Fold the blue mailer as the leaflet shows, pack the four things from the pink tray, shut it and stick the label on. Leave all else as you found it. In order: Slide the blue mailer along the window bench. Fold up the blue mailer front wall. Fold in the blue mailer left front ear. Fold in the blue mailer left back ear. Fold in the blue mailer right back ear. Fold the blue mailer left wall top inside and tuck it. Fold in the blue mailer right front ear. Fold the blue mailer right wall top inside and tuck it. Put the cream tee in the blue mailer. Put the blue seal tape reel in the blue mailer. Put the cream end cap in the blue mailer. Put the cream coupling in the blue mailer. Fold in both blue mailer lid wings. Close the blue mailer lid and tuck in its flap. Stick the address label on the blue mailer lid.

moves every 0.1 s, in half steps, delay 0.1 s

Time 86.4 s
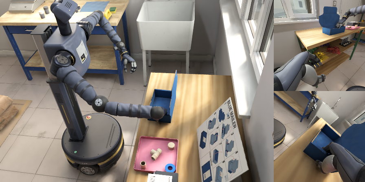C542 R507795510502600508518492598004t516542622i521560625m504560624r488560621l473560609e430739494 L456802650485581443409512540032t515477624i521430625m504429626r488429622l473427609e398719734

Rm501495498 L479530519494486506500
Rt500510496i499492497m500497498r500499500 L474534522494484506500
R499508496t500502500i501498500m500499500r500500499 L461550532493476512500
Rt500499500i501501500m500501500r500501500l500501500 L449566543489468517500e394554481
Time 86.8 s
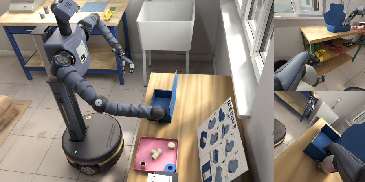C542 R507795510502600507518492598005t517541622i521561625m504560624r488560622l473560609e430739494 L451809655489578438405509529032t515477624i521430625m504429626r488429622l473427609e386726734

Rt500498500i501502500m500502500r500502500l500502500 L452560541490470514500
R498506497t500500499i500499500m499500500r500501500l500501500 L464544528494478509500
R499490498t500499500i500501500m500501500r500502500l500502500 L483524514496488505500
R499472498t500497500i500503500m500503500r500503500l500503500
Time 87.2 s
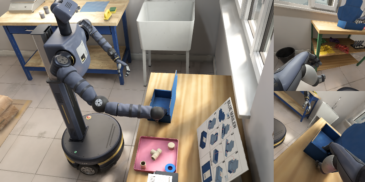C542 R507795510501600507518493598008t517539622i522562625m504562624r487561621l473562609e429739494 L442820663495573432400501509032t515477624i521430625m504429626r488429622l473427609e370734729

R497444499t499488501i500508500m500507500r500507500l500508500e488480474
R494422502t499491501i500504500m500504500r500503500l500505500e486472468
R492412503t499489502i499505500m500506501r500506500l500507500
R492412503t499493501m500503501 L498500501
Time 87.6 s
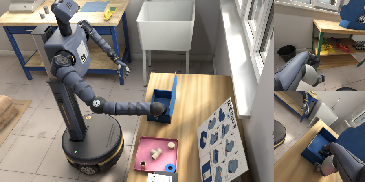C542 R506782510502600507518493598023t516530623i522568625m504567624r487567621l473568609e427734488 L442820663495572431400501508032t515477624i521430625m504429626r488429622l473427609e370734729

R496442501r500504500l500504500
R498478501m500501500
hold
hold
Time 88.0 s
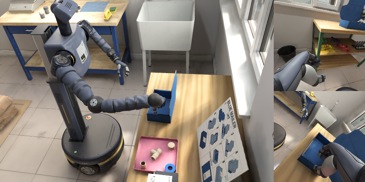C542 R505772510501600507518493598032t515524624i521571625m504571625r487571621l473573609e426732486 L442820663495572431400501508032t515477624i521430625m504429626r488429622l473427609e370734729

hold
hold
R497500499
R497498499 L497500499
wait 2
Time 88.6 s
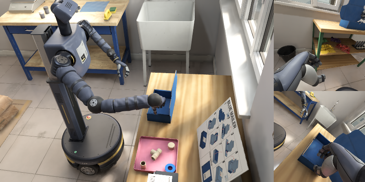C542 R505772510501600507518493598032t515524624i521571625m504571625r487571621l473573609e426732486 L441820663495572431400501508032t515477624i521430625m504429626r488429622l473427609e369734729

hold
Rt500499501i500501501
Rt500493502i501508502m500504501r500497499
Rt500481502i502520502m501515502r501483489l502489498
Rt500473500i502525500m502526501r502469469l505473486
Rt500472497i502522498m502529499r502474453l506466464
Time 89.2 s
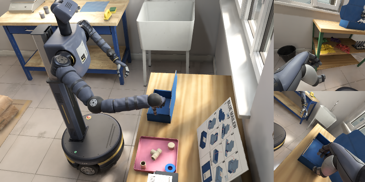C542 R505772510501600507518493598058t515511626i522586628m504581627r488559614l474566607e426732486 L441820663495572431400501508032t515477624i521430625m504429626r488429622l473427609e369734729

Ri501514497m502520498r501489464l504480456
Ri501508498r500499478l501494472
Rr500501492l500501487
Rm500501500r500501496l500501497
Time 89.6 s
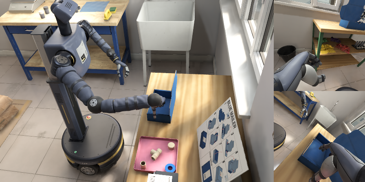C542 R505772510501600507518493598096t515488623i524605624m507606625r490540569l479538563e426732486 L441820663495572431400501508032t515477624i521430625m504429626r488429622l473427609e369734729

Rr501500498l500501497
hold
hold
R488490500495510503500 L508496497505510497500e511500502
R476480499492520505500 L516494495507522493500e528498506
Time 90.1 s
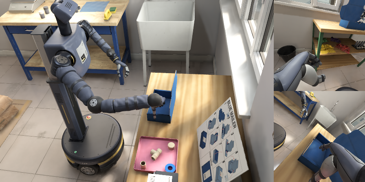C542 R504771510500600505521495598096t515488623i524606624m507606625r491540566l479539560e425732485 L442820663493573432401501511032t515477624i521430625m504429626r488429622l473427609e370734729

R470476498490524507500 L521492491509530492500e542496509
R468474499489526509500t501501500i500498501 L521488489511534491500
R462470501488530510500t500506502i500496502m500497501r500501499l500500499 L524474482512538490500
R456468502485536510500t500502501i499500500m500499500r499500500l501500500 L524458478512542490500
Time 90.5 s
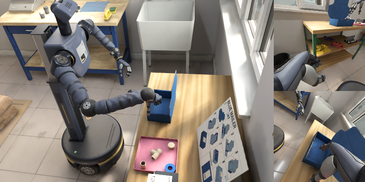C542 R497765510495600497540505591096t515489623i524604625m507606626r491540566l479539559e416730477 L446817660483579441407506536032t515477624i521430625m504429626r488429622l473427609e382732732

R449466507483538511500i500501500m500499500 L520434468515544490500
R446466509483538511500t501500500i500499500m500498499 L514414460515542493500
R446466512483538511500t500501501 L510402457512534497500
R443468518483538511500t500501500 L506398458512526500500
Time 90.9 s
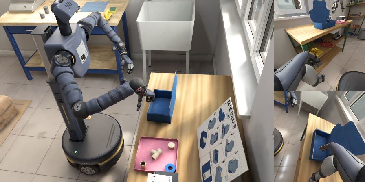C542 R485758511485598487563520575095t515491624i523599626m506603625r490540566l479539560e408725471 L449800653472586457423506563032t515477624i521430625m504429626r488429622l473427609e398716735

R438470529485538510500 L502396456508518502500
R435476535484540508500t500502500i500502498m500497500 L504396455508512505500
R435486547484540505500t500505502i500504499 L507398452507506507500
R440496558486538504500t500511502i500502500m500495501r500501498l500500498 L513402454505502508500
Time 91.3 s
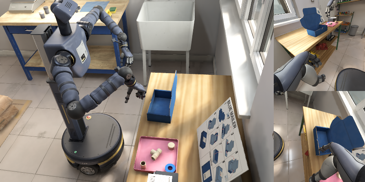C542 R471752519475595481580532550091t515494624i523598627m506600625r490540566l479539560e404722468 L450778643466588467430499571032t515477624i521430625m504429625r488429622l473427609e402710735

R456508560489534502500t500503500i501502498m500497500r500501500l500499500 L520414458505496508500
R473520558492530498500i500500499m500498500l500500501 L528428465504490509500
R488528548493526497500t500496499i500499499r500500501l500500501e527514516 L536444472499486510500
R499530539495520496500e528510518 L538460478499484510500
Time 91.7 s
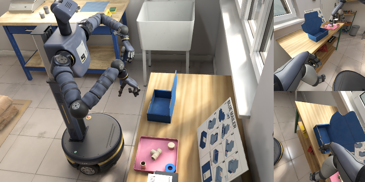C542 R464756531471594480590534528086t515497625i523599625m506597625r490541566l479539560e409724471 L455761636462586467426493566032t515477624i521430625m504429626r488429622l473427609e407726731

R503520522498512497500t500499500e519508514 L524478489499488506500
hold
L499500498500500500500
R500498500 L497500499
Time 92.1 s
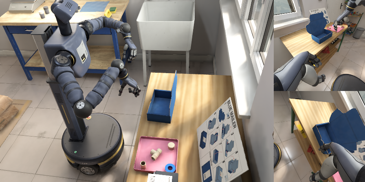C542 R464759534471594481592533523087t515496625i523598625m506597625r490540566l478539560e412725473 L458759634462585465423491563032t515477624i521430625m504429626r488429622l473427609e410729729

hold
hold
L500500500 B500500495
B500500486
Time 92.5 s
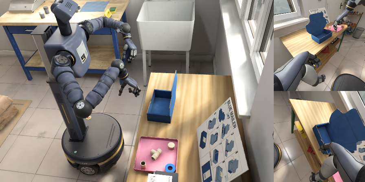C542 R464759534471594481592533523087t515496625i523598625m506597625r490540566l478539560e411726473 L459759634461585465423491563032t515477624i521430625m504429625r488429622l473427609e411729729

R499500498 B500500474
L501500497 B500500463
R498502497 B500500453
R498500497 L501500497 B500500445
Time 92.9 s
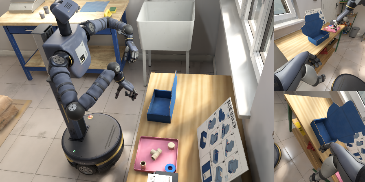C542 R456759523469594484594533513087t515496625i523598625m506597625r490540566l478539560e397726468 L462759624458585469430491571032t515477624i521430625m504429626r488429622l473427609e424729723

B500500438
B500500432
B500500428
L499498498 B500500424
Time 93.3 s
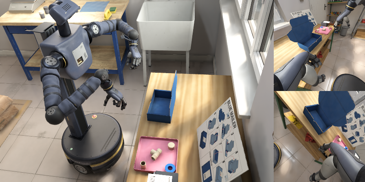C542 R439759506467594491594533494087t515496625i523598625m506597625r490540566l478539560e370725464 L464759603453585478446491583032t515477624i521430625m504429626r488429622l473427609e447730708

R497500499 B500500422
B500500421
B500500422
B500500424
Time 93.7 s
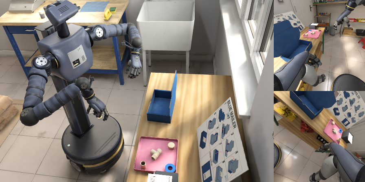C542 R414759490466594499590533472087t515496625i523598625m506597625r490540566l478539560e337725466 L462759578449585490467491594032t515477624i521430625m504429626r488429622l473427609e471730685

B500500428
B500500434
R501500502 B500500441
B500500449
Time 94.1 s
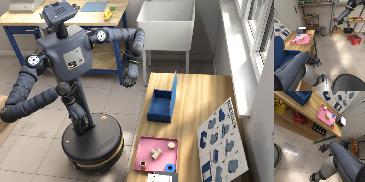C542 R390759482466594506583532454087t515496625i523598625m506597625r490540566l478539560e310725474 L455759558448585501487491599032t515477624i521430625m504429625r488429622l473427609e485730661

L501500502 B500500458
B500500467
R503500501 B500500477
L501500502 B500500488
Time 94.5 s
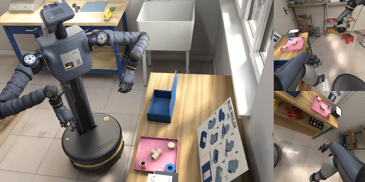C542 R378759480467594509577532445087t515496625i523598625m506597625r490540566l478539560e297726480 L450759549448585506497491600032t515477624i521430625m504429626r488429622l473427609e491730648

B504500497
B514500501
R503500498 L502502499 B528500501
B542500500
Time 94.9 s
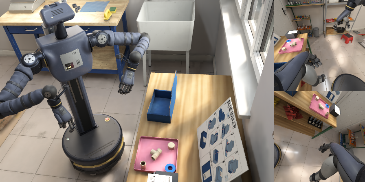C542 R380758476467594509577532445087t515496625i523598625m506597625r490540566l478539560e300726475 L453758545449586506497491600032t515477624i521430625m504429625r488429622l473427609e495729642

B552500500
B558500500
B558500500
B555500500
